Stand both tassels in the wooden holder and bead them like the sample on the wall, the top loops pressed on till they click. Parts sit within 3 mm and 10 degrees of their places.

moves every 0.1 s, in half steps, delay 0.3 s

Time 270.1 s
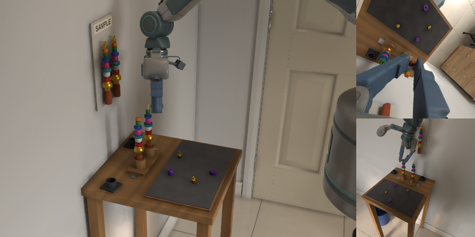C527 R485648565501597475502475403015e557531551

R486492533
R491496520
R495498512
R500498506
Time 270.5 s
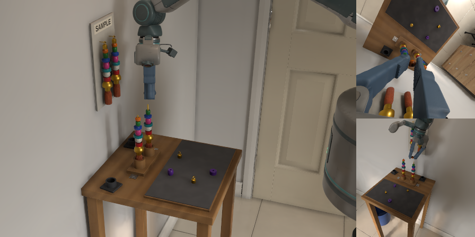C527 R480645576501597476502476403015e556536555

R502498502
R502498500
hold
hold
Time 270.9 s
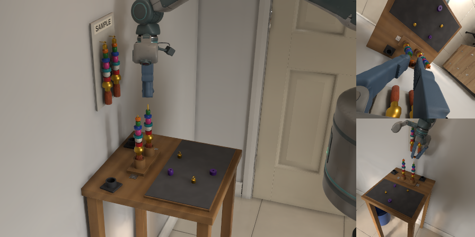C527 R479645578501597476502476403015e555539557

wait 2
R504508496
R504520492
R504524494
R502520498
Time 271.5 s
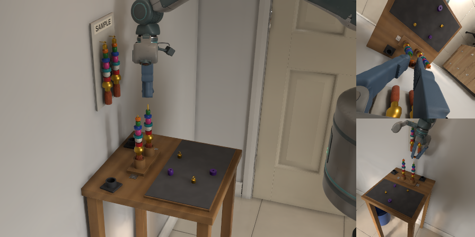C527 R479646578501597476502476403015e555539557

R504520500
R504522498
R502520498
R502516500
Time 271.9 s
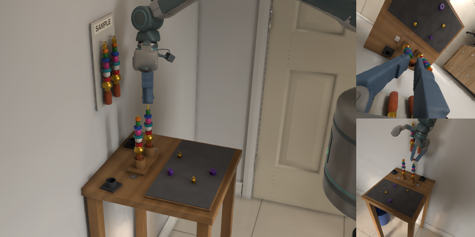C527 R479651577501597476502476403015e554542557

R502512500
R504508500
hold
R504500498
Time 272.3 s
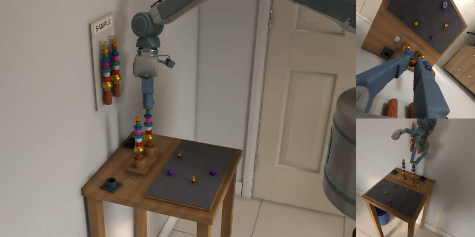C527 R479656577501597476502476403015e553545557

R502498498
hold
R502496500500500500510
R504498500500500500506
hold
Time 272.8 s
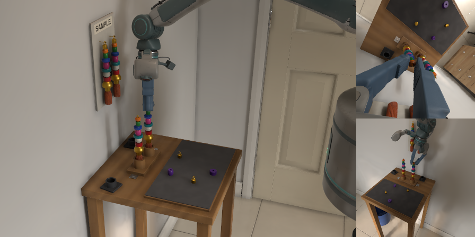C527 R479657577501597476502476403015e553545557

hold
hold
hold
hold
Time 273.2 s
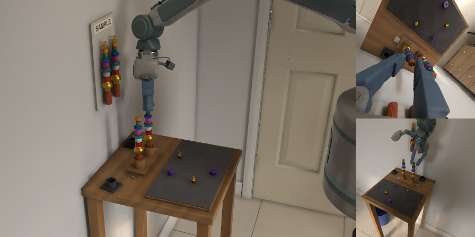C527 R479657577501597476502476403021e553545557

R508496498
R516494495
R532492496
R548494498500500500496
R566508499
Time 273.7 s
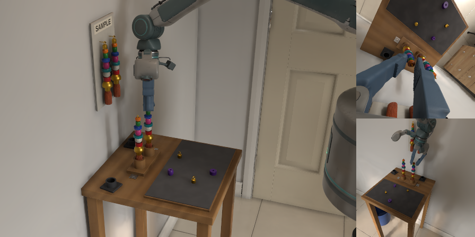C527 R480656577501597476502476403021e554544557

R576528498500498500500
R572556496504490500500
R560576493508482502500
R549588490512474503500
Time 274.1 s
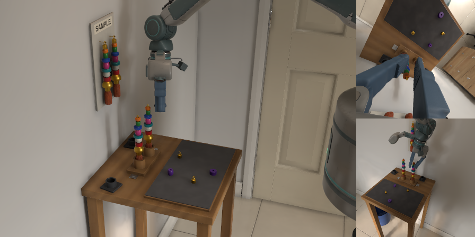C527 R491658576501597476502476403017e557537558

R538590492514468503500
R526582493516466503500
R518568495516466503500
R510548497514468505500
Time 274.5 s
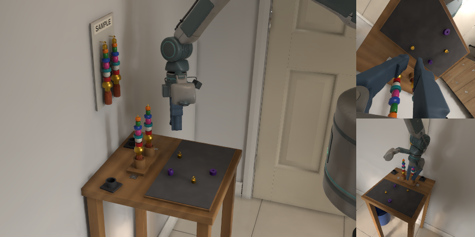C527 R502675575502598482517482403017e557537558

R506534498512474503500
R504520500508486502500
R502514500
hold
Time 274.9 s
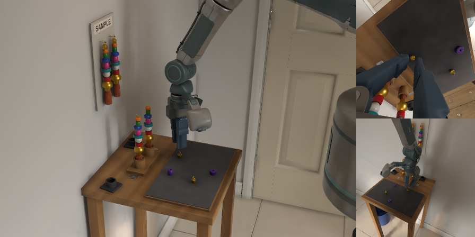C527 R506688574502600493541492409017e553544556

R502500500
R502498500
hold
hold
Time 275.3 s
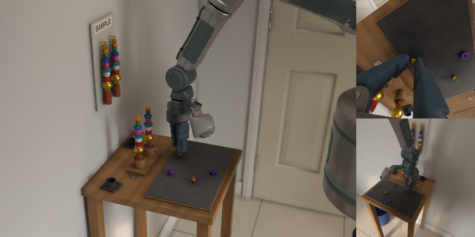C527 R506691574502600495544495410017e552546556

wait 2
R502506496
R500516494
R500524494
R502522496
R502514498
R502506500
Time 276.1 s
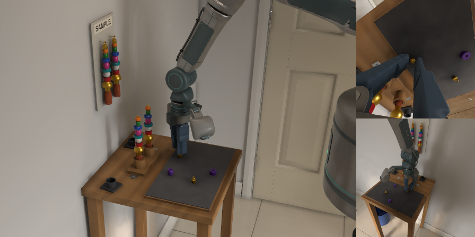C527 R506693574502600495544495410017e551548555

hold
hold
R502498500500500500492
hold
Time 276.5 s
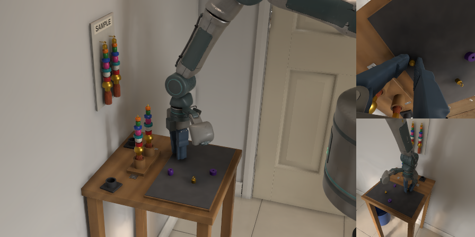C527 R505697573502600495544495410017e550551556

hold
hold
R502498500500500500497
hold
hold
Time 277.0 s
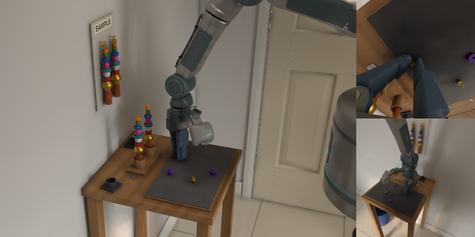C527 R505697573502600495544495410011e550552556

R502488500
R502478500
R502462500
R504448498
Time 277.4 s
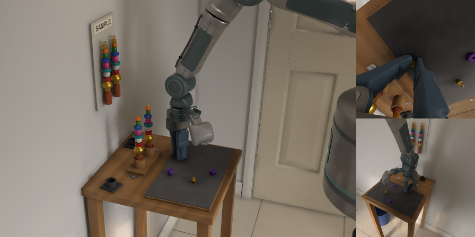C527 R505697573502600495544495410011e550551556

R504434498500510500500
R502428498498520500500
R500426498496526500500
R496426500496530500500
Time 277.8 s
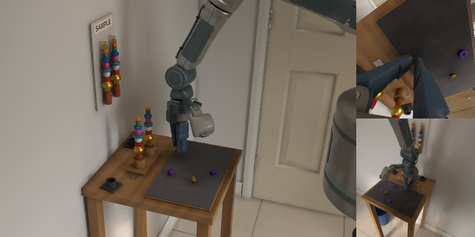C527 R506687573502600495542495409011e553543555

R490428501496534500500
R484428501496534500500
R478430501498534500500
R472432503498534500500
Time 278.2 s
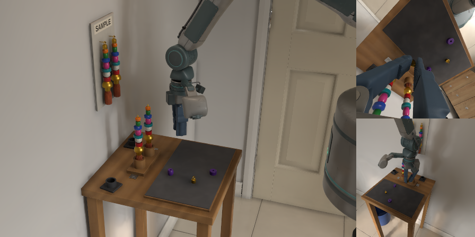C527 R505673573501600493524493403011e556534554

R468434504496532500500
R464438506496532500500
R456444508496532500500
R450450507496532500500
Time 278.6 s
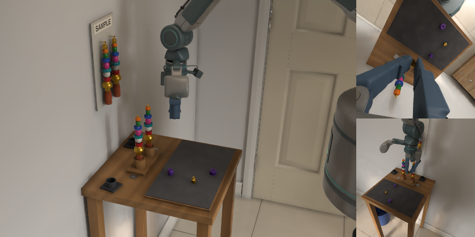C527 R498658574499600491496491401011e561525552

R445460509498534500500
R443470511498534502500
R454482508498530502500
R466492506498526502500
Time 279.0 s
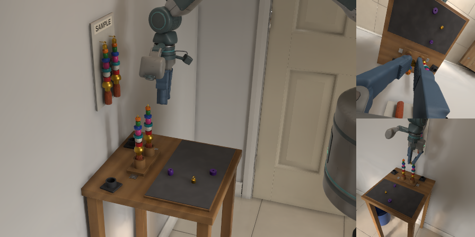C527 R487647576497599489471489405011e560526551

R478494505498516502500
R488496503
hold
R500498500
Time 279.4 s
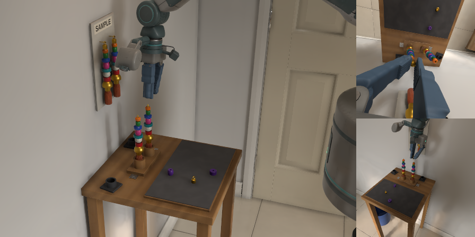C527 R479645577495599488454487412011e557531552

hold
hold
hold
hold
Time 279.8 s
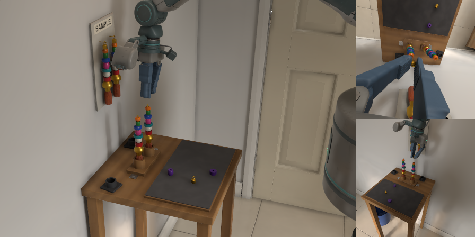C527 R477645578494599488454487412011e557532552

hold
R502508500
R504520502
R504524502
R502518502
R502514500
R504514498
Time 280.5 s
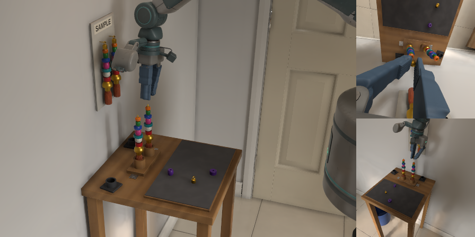C527 R478648578494599488454487412011e556533553

R504510498
hold
hold
hold
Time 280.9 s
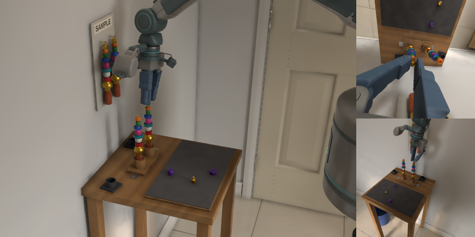C527 R478652578494599488454487412011e555536553

R502500500500500500495
R502502500
R502504500
R502506500
R504510500
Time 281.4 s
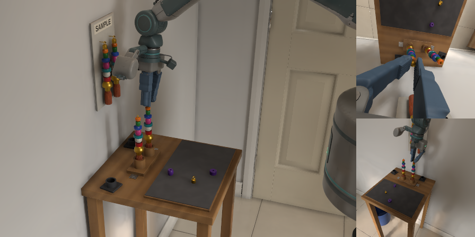C527 R477653578494599488454487412010e555537553

R504514498
R504518498
R504520498
hold
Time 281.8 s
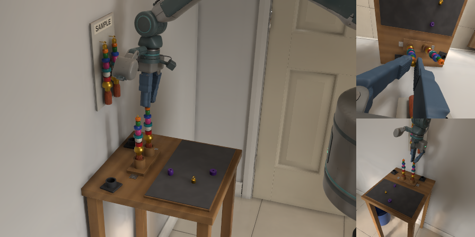C527 R477653578494599489454487412010e555537553

hold
R506514498
R506508498
R506504496
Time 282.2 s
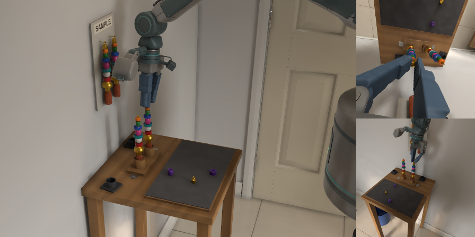C527 R477653578494599489454487412010e554538553

R506498496500500500511
hold
hold
hold
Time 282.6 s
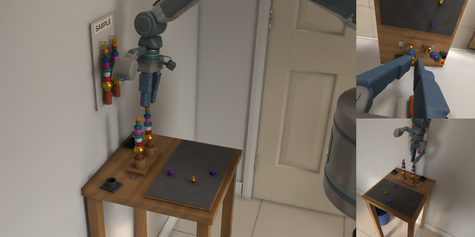C527 R477653578494599489454487412010e555537553

hold
R506494496
R512492491
R527488481
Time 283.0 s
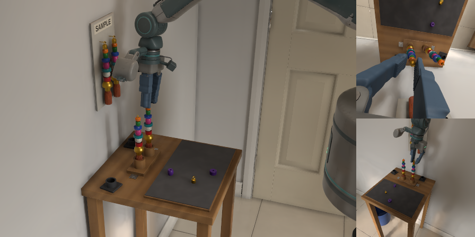C527 R477654578494599489454487412021e555537553

R543488474500500500496
R558498463
R569514449
R567532439500502498500
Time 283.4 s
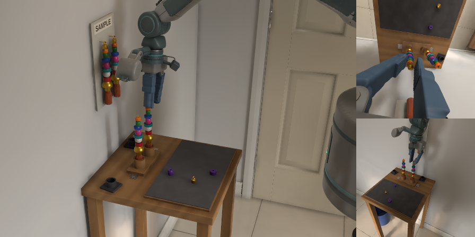C527 R482652575494599489454487412021e557530551

R561542437502504498500
R555552439502504498500
R551556439502504498500
R549560440502506498500
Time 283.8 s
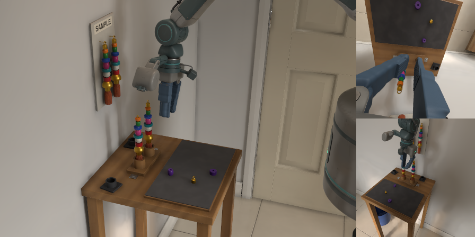C527 R496658563494599490453488413017e560523546

R547562440502506498500
R545566442502504498500
R541570446502504498500
R534564456502504498500
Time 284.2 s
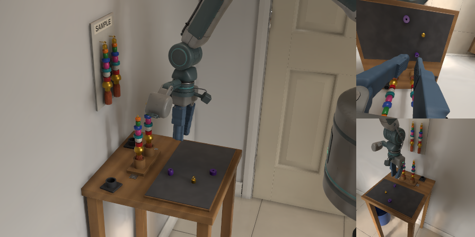C527 R505670551495600492450490414017e558524542

R528556467502504498500
R519542479502504498500
R513530489502504498500
R506518494502504500500
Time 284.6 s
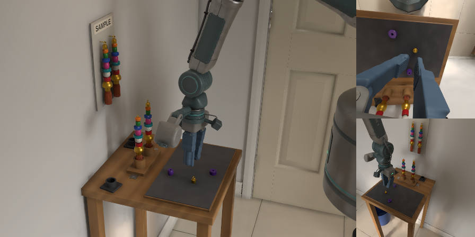C527 R513685540496600494447493416017e551533536

R504512496
R502506500
hold
R502498502
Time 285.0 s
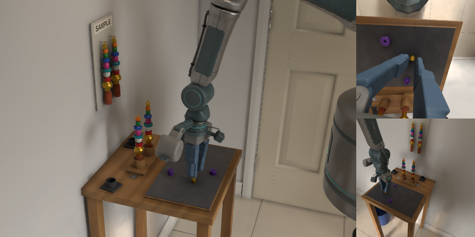C527 R514691538497600496444495417017e549537534

hold
hold
R502506500
R502516500
R502524502
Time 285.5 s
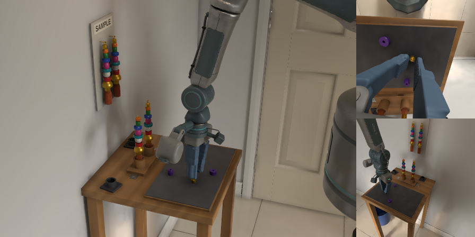C527 R514691538497600496444495417017e549537534

R502522502
R504514502
R504506500
hold
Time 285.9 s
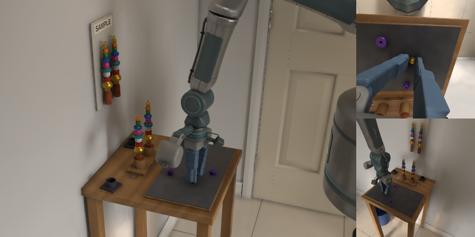C527 R514696538497600496445495417017e547541535

R502500500
R502498500500500500492
hold
hold
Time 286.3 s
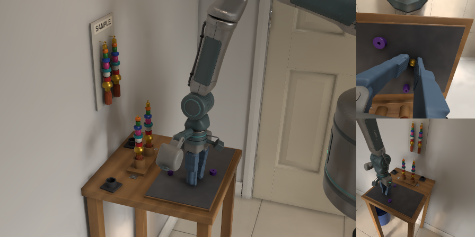C527 R514697538497600496445495417017e547542535

hold
hold
hold
R502490500500500500497
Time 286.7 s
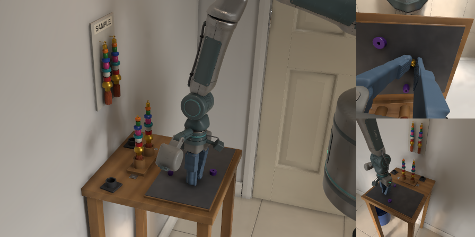C527 R514697538497600496445495417011e547542535

R502478500
R504462500
R502448502500498500500
R488428507498490502500
R473416515498484502500
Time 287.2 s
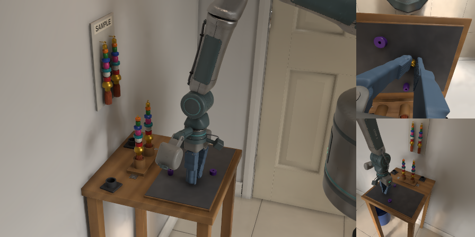C527 R514695538497600496444495417011e548539534

R461412522496480500500
R449416525496480500500
R440420531496480500500
R438424531498478500500
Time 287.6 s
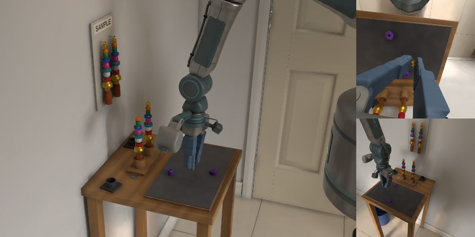C527 R511682540496600495450494414011e552530535

R436426533498478502500
R434430533496480502500
R432434535496480502500
R432440535498480502500
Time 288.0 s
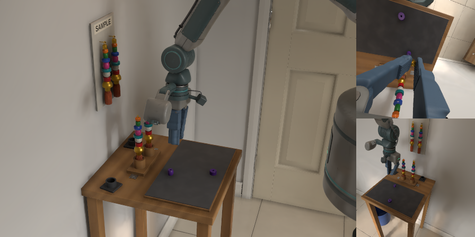C527 R499665546498600492464491407011e556524537

R438450531498480502500
R447460527496480502500
R461472522496478502500
R473482517498480502500
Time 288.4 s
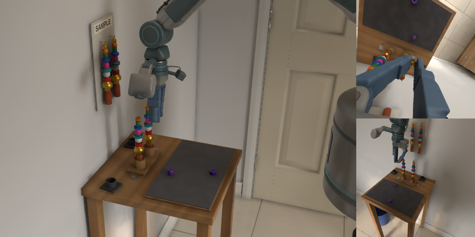C527 R482650554498599489481489403011e555527541

R484490509
R490494505500496500500
hold
R500498502
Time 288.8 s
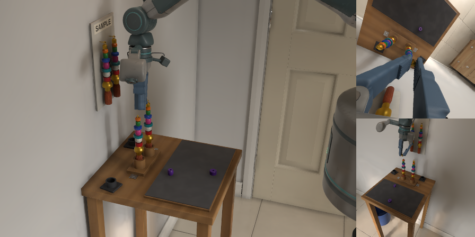C527 R473645558500599486495486401011e553533543

hold
hold
hold
hold
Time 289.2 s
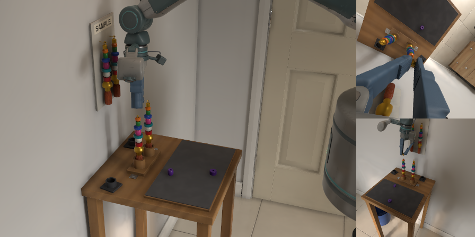C527 R472645559500599486496486401011e552535543

hold
R502508500
R502520500
R502522500
R502518500
R502514500500500502500
R504514500
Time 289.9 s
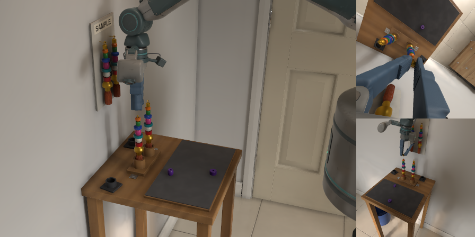C527 R472648559500599486496486401011e551536543

R504508500
hold
hold
hold
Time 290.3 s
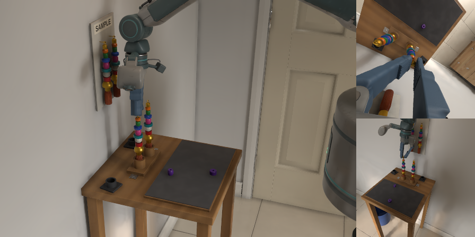C527 R472652559499599486496486401011e550538544

R504500502500500500495
R504502502
R504506500
R502506500
R504508500
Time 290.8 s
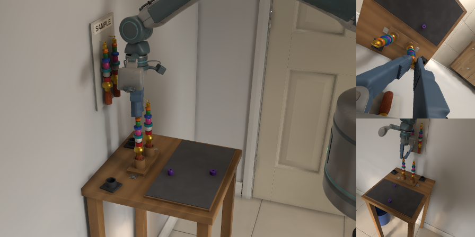C527 R472653559500599486496486401011e550539544

R504512500
R504516500
R504520498
hold
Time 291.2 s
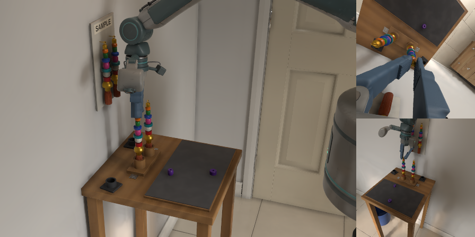C527 R472653559499599486496486401010e550539544

R506520498
hold
hold
R506522498
R506526496
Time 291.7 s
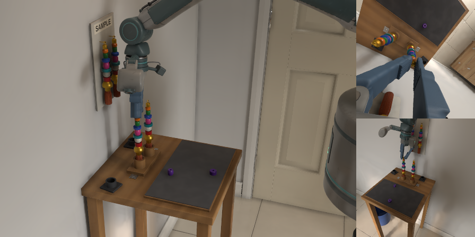C527 R471653559499599486496486401010e550540544

R508526496
R508526496
hold
hold
R508526496
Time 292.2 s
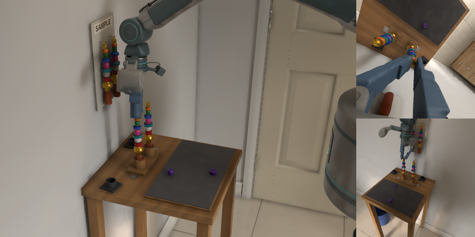C527 R471654559499599487496487401010e550540544

hold
R508524496
R508516496
R508510496
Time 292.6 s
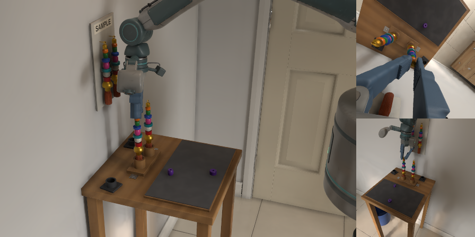C527 R471654559499599487496487401011e550541544

R508502496
R508498496498500498510
R506496496
hold
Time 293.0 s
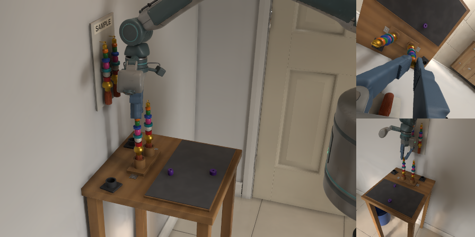C527 R471654559499599487496487401011e550540544

hold
hold
R508494498
R516492497
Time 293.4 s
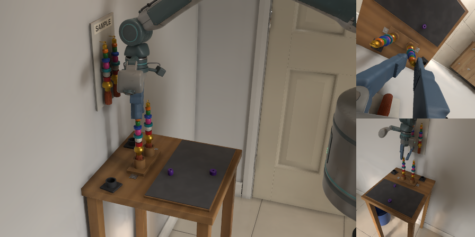C527 R472654559500599486496486401021e550540544

R534488496
R550486495500500502519
R568480494
R583476490
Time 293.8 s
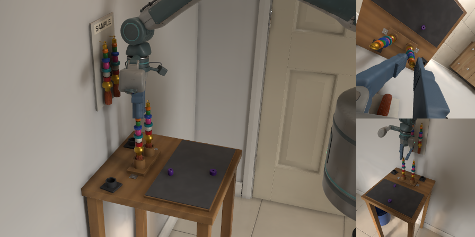C527 R475653558500599486496486401021e552536543

R587472484
R585470478
R582468472
R578466470
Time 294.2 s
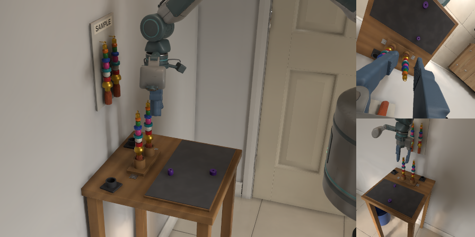C527 R488649556498599486496486401040e557525543

R568468471
R555474477
R539480484
R525486489
